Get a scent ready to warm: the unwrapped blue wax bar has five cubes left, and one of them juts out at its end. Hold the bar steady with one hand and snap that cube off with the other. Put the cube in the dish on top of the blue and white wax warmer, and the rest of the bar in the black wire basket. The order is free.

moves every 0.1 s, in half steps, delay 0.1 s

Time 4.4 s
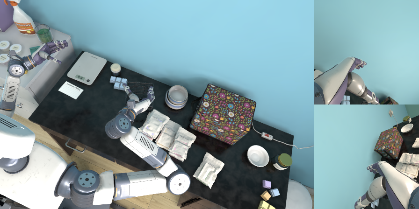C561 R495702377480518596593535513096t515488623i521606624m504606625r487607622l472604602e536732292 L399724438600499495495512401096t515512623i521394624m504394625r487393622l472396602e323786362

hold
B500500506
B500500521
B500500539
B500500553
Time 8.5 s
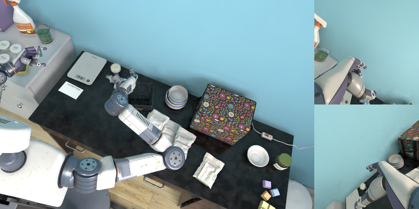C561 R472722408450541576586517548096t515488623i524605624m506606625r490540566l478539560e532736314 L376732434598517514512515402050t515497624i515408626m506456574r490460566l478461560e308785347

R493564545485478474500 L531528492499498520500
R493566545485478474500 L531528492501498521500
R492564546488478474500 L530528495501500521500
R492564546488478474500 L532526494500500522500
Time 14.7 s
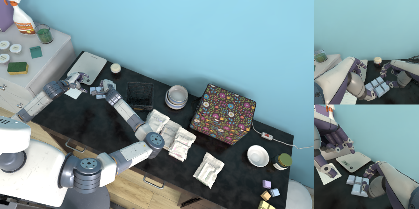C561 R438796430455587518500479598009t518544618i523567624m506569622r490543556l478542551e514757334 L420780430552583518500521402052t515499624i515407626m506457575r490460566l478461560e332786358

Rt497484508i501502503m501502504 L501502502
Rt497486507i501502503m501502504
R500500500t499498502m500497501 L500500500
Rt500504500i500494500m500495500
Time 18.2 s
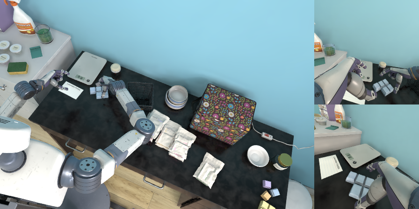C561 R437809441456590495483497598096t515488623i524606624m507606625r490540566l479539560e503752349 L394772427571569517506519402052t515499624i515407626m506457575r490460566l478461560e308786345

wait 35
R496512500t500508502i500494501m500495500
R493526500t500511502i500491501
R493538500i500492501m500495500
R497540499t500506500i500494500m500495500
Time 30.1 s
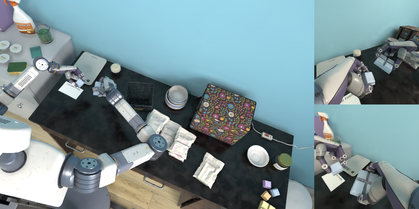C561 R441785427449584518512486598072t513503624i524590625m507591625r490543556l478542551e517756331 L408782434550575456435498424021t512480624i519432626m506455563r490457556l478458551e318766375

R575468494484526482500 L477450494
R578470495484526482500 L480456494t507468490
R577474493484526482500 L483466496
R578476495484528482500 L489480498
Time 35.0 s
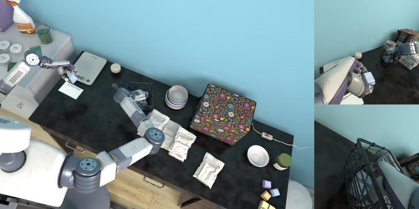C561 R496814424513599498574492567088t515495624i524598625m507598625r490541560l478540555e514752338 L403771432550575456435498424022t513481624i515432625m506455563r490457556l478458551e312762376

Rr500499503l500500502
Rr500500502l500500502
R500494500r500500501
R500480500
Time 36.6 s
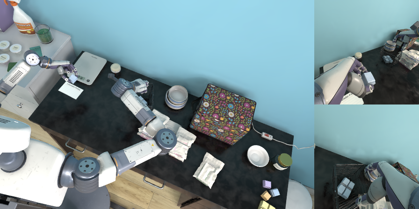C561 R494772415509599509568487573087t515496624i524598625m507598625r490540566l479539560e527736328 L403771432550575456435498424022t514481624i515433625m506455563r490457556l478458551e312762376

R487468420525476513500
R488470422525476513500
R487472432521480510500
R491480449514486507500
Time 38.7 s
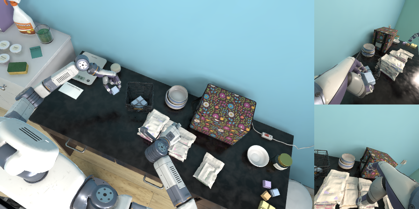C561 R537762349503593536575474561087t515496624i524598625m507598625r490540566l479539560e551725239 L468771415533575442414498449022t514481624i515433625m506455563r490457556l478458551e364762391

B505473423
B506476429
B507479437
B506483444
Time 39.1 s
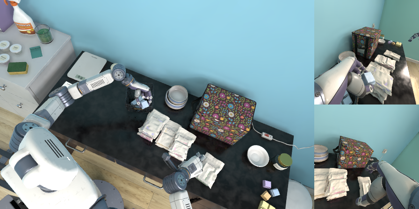C561 R561763314510593534587475543087t515496624i524598625m507598625r490540566l479539560e549725204 L509771394519575436405498470022t514481624i515433625m506455563r490457556l478458551e402762394

B505486454
B505490465
B504494478
B501498490
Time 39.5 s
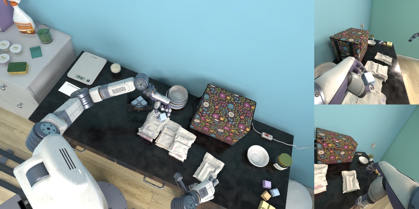C561 R572763291515593533592474530087t515496624i524598625m507598625r490540566l479539560e545725185 L531771378510575435401498483022t514481624i515433625m506455563r490457556l478458551e425762394

hold
hold
hold
hold
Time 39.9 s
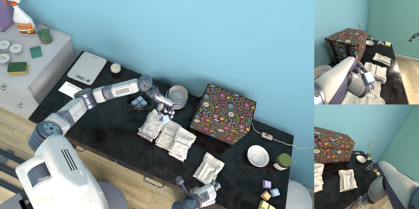C561 R572762289516593532592474528087t515496624i524598625m507598625r490540566l479539560e544725182 L533771377509575434401498485022t514481624i515433625m506455563r490457556l478458551e428762393

hold
hold
hold
L504502514504496500500
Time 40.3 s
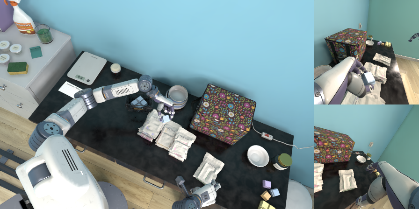C561 R573763289516593532592475528087t515496624i524598625m507598625r490540566l479539560e544725183 L533771376509575434401498485022t514481624i515433625m506455563r490457556l478458551e428762393

L514504529508490497500
L525508553514482496500
L534510571519476497500
L539512582524474496500
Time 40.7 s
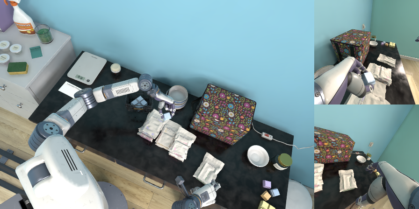C561 R573762289516593532592474528087t515496624i524598625m507598625r490540566l479539560e544725182 L536772382514578439402501478022t514481624i515433625m506455563r490457556l478458551e428761394

L541514586525472494500
L543516589525470494500
L543514589526470495500
L544514591527470494500
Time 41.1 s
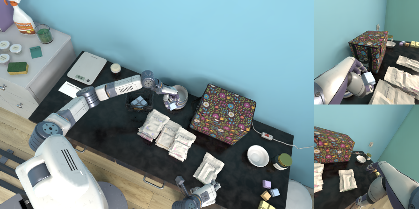C561 R573762289516593532592474528087t515496624i524598625m507598625r490540566l479539560e544725182 L545775401527586457409509461022t514481624i515433625m506455563r490457556l478458551e432758394

L543516589527470494500
L543516589527470494500
L544522586526470495500
L538542573521474496500
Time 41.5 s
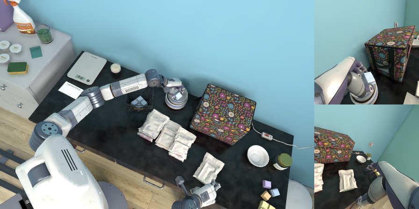C561 R573762289516593532592474528087t515496624i524598625m507598625r490540566l479539560e544725183 L554778420536591480419520445022t514481624i515433625m506455563r490457556l478458551e439756393

L527564554517480496500
L514574529
L505576511505496497500
L501562502
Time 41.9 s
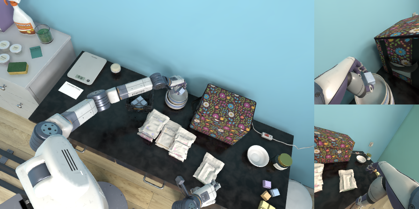C561 R573763289516593532592474528087t515496624i524598625m507598625r490540566l479539560e544725183 L560789432540592495427528437022t514481624i515433625m506455563r490457556l478458551e446757389

L499546498
L500532500
L499528498
L502516499
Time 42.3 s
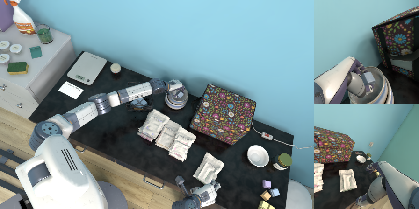C561 R573762289516593532592474528087t515496624i524598625m507598625r490540566l479539560e544725182 L560800433541591496428530437022t514481624i515433625m506455563r490457556l478458551e447760386

L500506500
hold
hold
hold
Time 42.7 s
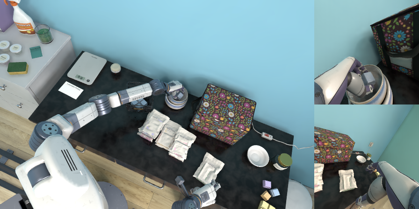C561 R573762289516593532592474528087t515496624i524598625m507598625r490540566l479539560e544725182 L560802432541591496428530437022t515481624i515433625m506455563r490457556l478458551e447761386

Lt502483497i503517495
Lt499500500i500501500
Lt500502500i500498500
Lt500504500i500496500
Lt500508500i500490500m500501503r500501502l500501501
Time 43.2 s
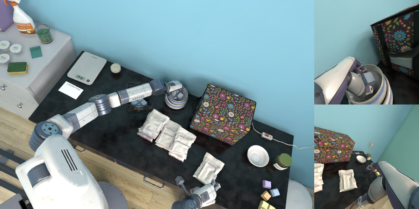C561 R573762289516593532592474528087t515496624i524598625m507598625r490540566l479539560e544725182 L560802433541591496428530437025t514483624i515431626m506455563r490457556l478458551e447761386

Lt500506500i500489500m500501507r500500504l501503503
Lt500501500i500493500m500501508r500501505l501502505
Lt500497500i500498500m500501507r500501503
Lm500500505r500503504l500500502
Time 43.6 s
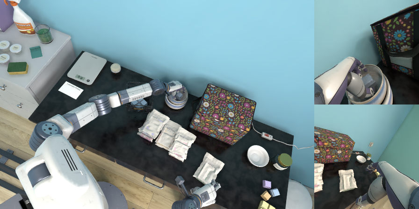C561 R573762289516593532592474528087t515496624i524598625m507598625r490540566l479539560e544725182 L560802433541591496428530437036t514489624i515420626m506457569r490458560l479461554e447761386

Li500501500r500502503l500499503
Lt500499500r500502503
Lm500500501r500500502l500500503
Lr500500502
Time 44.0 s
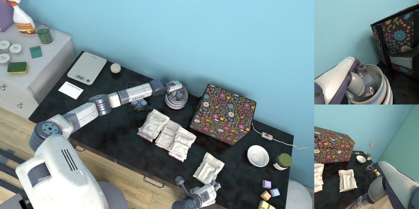C561 R573762289516593532592474528087t515496624i524598625m507598625r490540566l479539560e544725182 L560802433541591496428530437032t515486624i515421626m506457574r490460564l478460557e447761386

hold
L500492500l501500501
L500478500e495490510
L497454499
L493430497
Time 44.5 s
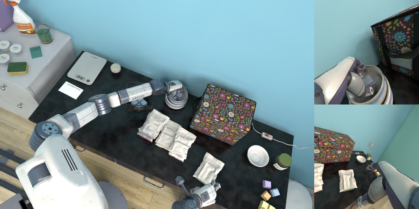C561 R573762289516593532592474528087t515496624i524598625m507598625r490540566l479539560e544725182 L560800433541591496428530437032t515486624i515421626m506457574r490460566l479461559e447760387

L476420489499498498500
L450422478498498494500
L423438466497496492500
L408450461498496489500
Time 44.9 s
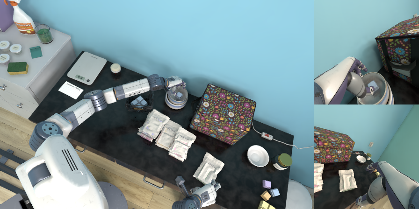C561 R573763289516593532592475528087t515496624i524598625m507598625r490540566l479539560e544725182 L555785430543590497429531436032t515485624i515421626m506457574r490460566l479461560e438759391

L406458458498496489500
L412464459498496489500e399514510
L428470466497496492500
L449478476497498495500
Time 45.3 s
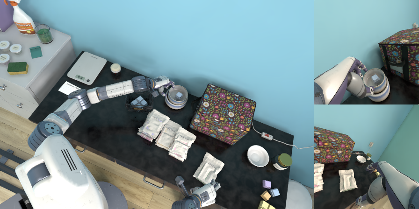C561 R572762289516593532592474528087t515496624i524598625m507598625r490540566l479539560e544725182 L537775422550587498434536434032t515485624i515421626m506457574r490460566l479461560e417764394

L471488488
L490496495
hold
hold
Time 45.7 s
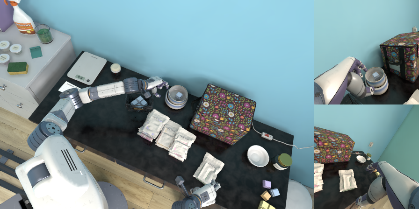C561 R572762289516593532592474528087t515496624i524598625m507598625r490540566l479539560e544725182 L529772418552586497436537433032t515485624i515421626m506457574r490460566l479461560e409764394

hold
L500502500502500499500
hold
L500500500
hold
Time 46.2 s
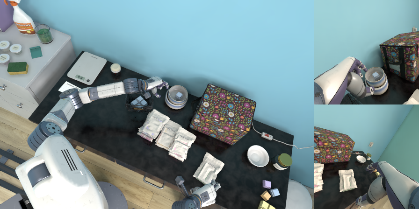C561 R573762289516593532592474528087t515496624i524598625m507598625r490540566l479539560e544725182 L529772418552585498436537433032t515485624i515421626m506457574r490460566l479461560e409765394

hold
hold
hold
hold
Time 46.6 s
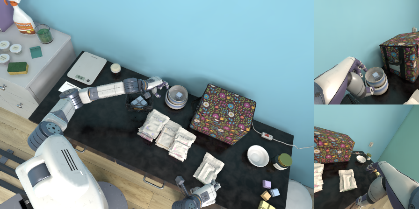C561 R573762289516593532592474528087t515496624i524598625m507598625r490540566l479539560e544725182 L529772418552585498436537433032t515485624i515421626m506457574r490460566l479461560e409765394

hold
hold
hold
hold
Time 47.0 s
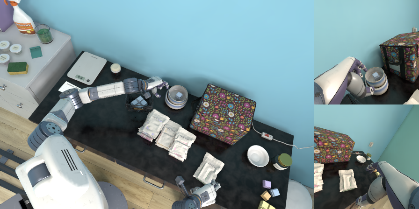C561 R573762289516593532592474528087t515496624i524598625m507598625r490540566l479539560e544725182 L529772418552585498436537433032t515485624i515421626m506457574r490460566l479461560e409765394

done
